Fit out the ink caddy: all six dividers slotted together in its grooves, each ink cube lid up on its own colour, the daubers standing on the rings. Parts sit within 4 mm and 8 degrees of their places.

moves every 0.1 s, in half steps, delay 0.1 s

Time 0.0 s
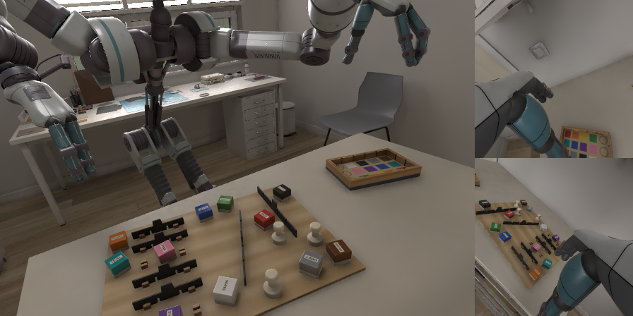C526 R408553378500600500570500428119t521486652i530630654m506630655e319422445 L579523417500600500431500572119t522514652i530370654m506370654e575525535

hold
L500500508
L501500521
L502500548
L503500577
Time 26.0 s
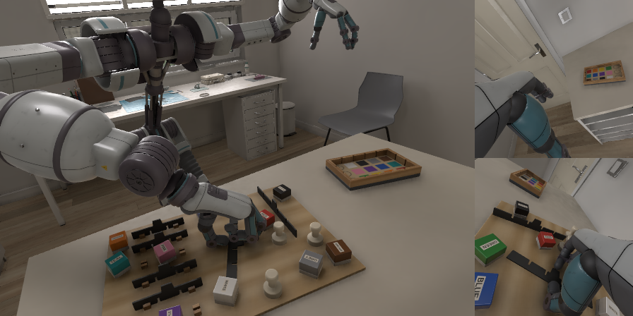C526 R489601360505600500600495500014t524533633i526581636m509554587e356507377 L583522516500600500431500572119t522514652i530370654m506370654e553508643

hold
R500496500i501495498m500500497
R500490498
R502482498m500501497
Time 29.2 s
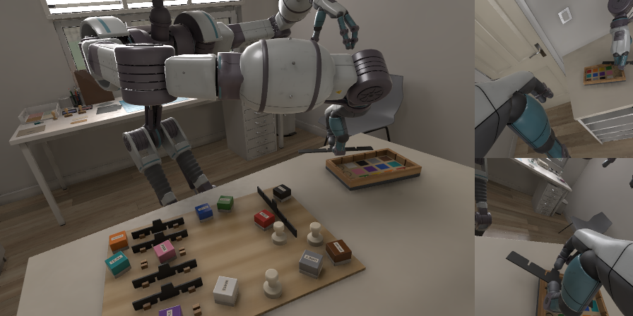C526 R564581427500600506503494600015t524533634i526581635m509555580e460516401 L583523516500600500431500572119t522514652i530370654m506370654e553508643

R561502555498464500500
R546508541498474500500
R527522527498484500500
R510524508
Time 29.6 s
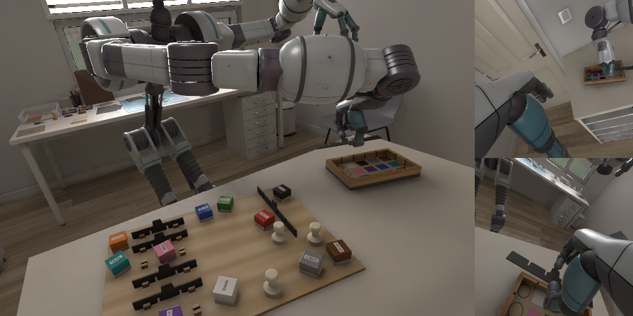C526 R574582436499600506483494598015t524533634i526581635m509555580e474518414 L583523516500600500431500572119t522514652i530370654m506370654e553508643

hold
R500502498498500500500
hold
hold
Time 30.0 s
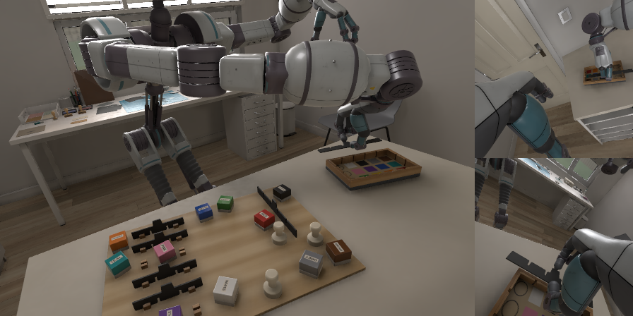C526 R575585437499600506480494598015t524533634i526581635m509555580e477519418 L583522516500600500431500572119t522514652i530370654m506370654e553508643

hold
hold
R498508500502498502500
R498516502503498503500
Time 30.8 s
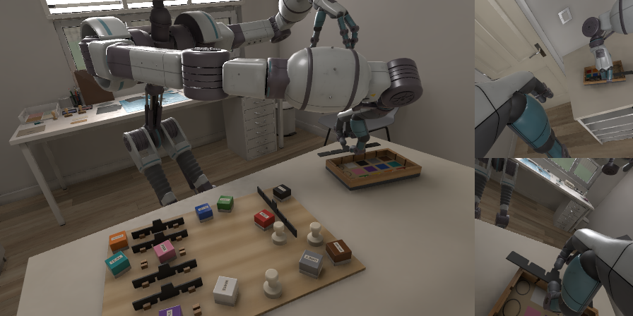C526 R575589438497600508479492597015t524533634i526581635m509555580e479523421 L583523516500600500431500572119t522514652i530370654m506370654e553508643

R498512500
hold
hold
hold
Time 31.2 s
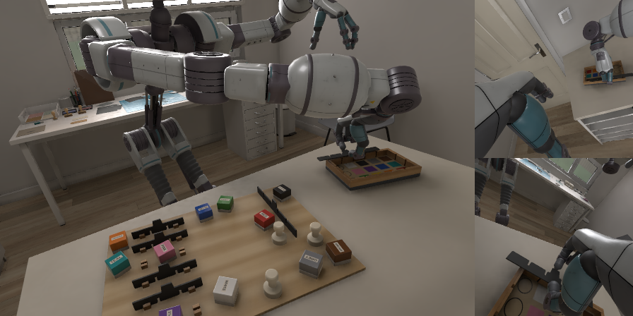C526 R575592438497600508479491597015t524533634i526581635m509555580e479525421 L583522516500600500431500572119t522514652i530370654m506370654e553508643

hold
R502502500
R502504500
R500508500
R500508498
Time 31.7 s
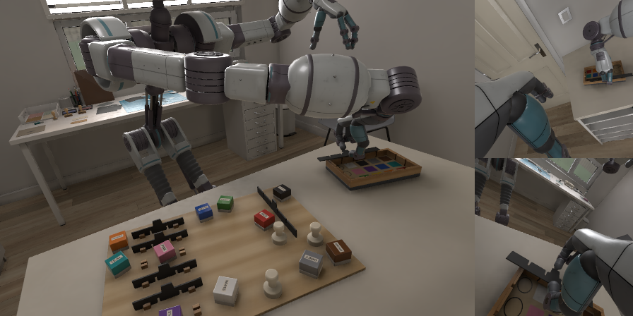C526 R575593438497600508479491597015t524533634i526581635m509555580e479525422 L583523516500600500431500572119t522514652i530370654m506370654e553508643

R500508498e502496502
R500508500
R500508502
R500508502
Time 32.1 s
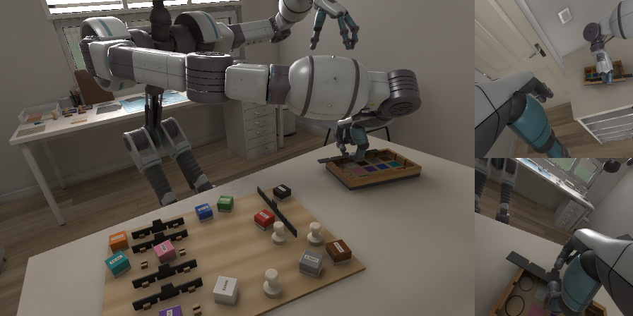C526 R575594438497600508479491597015t524533633i526581635m509555580e480525422 L583523516500600500431500572119t522514652i530370654m506370654e553508643

R500498500
hold
hold
hold
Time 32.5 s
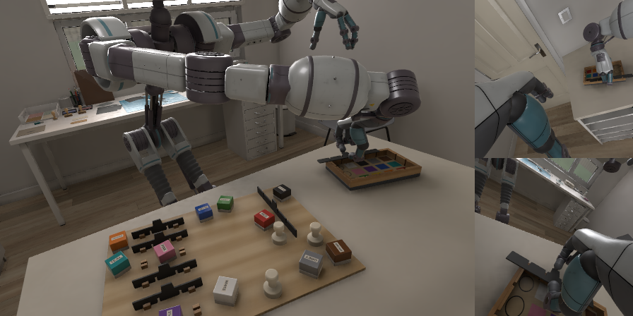C526 R575594438497600508479492597014t524533633i526581635m509555580e480525422 L583523516500600500431500572119t522514652i530370654m506370654e553508643

R500500500
hold
Rt500502499i500497499
Rt500501500i500499500
Rt500499500i500501500
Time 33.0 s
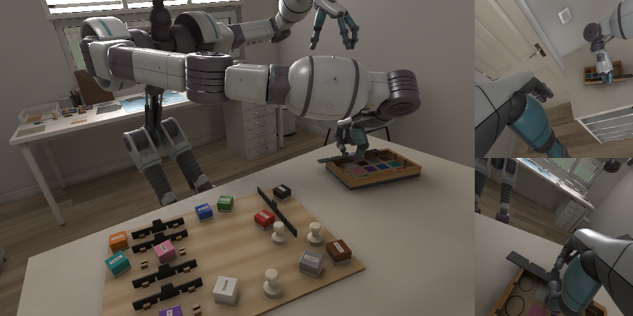C526 R575594438497600508479491597014t524534633i526581636m509555580e480525422 L583523516500600500431500572119t522514652i530370654m506370654e553508643

hold
Rt500498500i500502500
Rt500497500i500504500m500500502
Rt500494501i499506500m500499506
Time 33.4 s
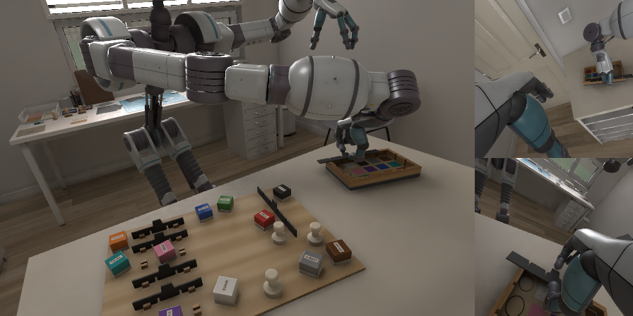C526 R575594438497600508479491597016t524532633i526583635m509555580e480525422 L583523516500600500431500572119t522514652i530370654m506370654e553508643

Rt500493501i499507500m500499509
Rt500496500m500500507
Rm500500506
hold
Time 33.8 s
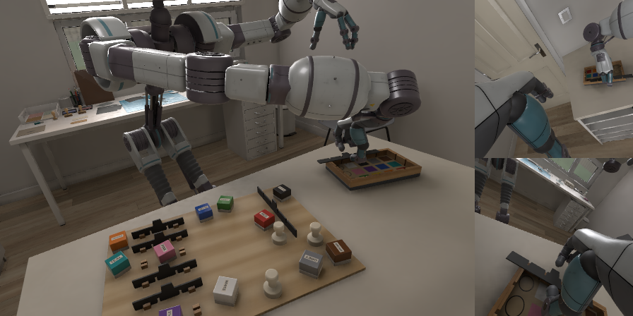C526 R575594438497600508479491597026t524525634i525590636m509554590e480525422 L583523516500600500431500572119t522514652i530370654m506370654e553508643

hold
Rm500500501
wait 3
R500496500
R500484500
R500470498
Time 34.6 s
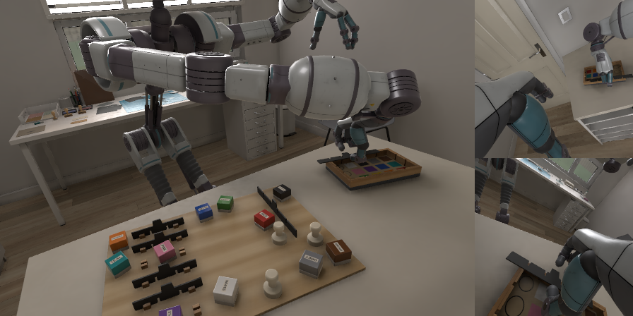C526 R575594438497600508479491597026t524525634i525590636m509554592e480525422 L583523516500600500431500572119t522514652i530370654m506370654e553508643

R500456498
R501446496
R500434498e496462491
R500438500e498462491
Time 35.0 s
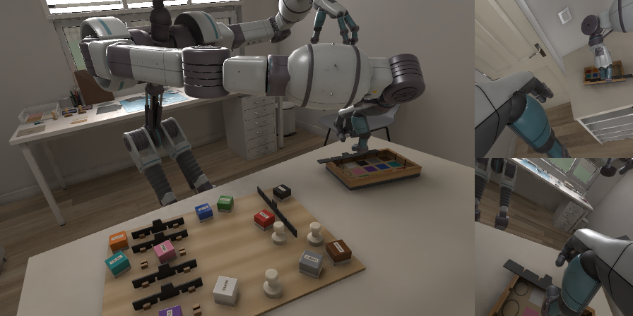C526 R575584437497600508479492597026t524525634i525590636m509554592e479521420 L583523516500600500431500572119t522514652i530370654m506370654e553508643

R502450500
R500472500500500500500
hold
R500498500
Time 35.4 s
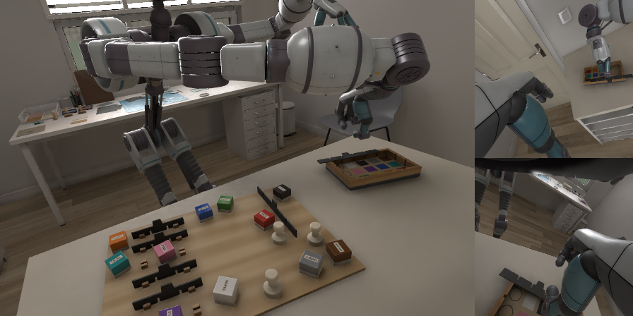C526 R575575437497600507479492597026t524525634i525590636m509554592e478515419 L583522516500600500431500572119t522514652i530370654m506370654e553508643

hold
hold
hold
Rt500498503i499504505
Rt500489514i497515515
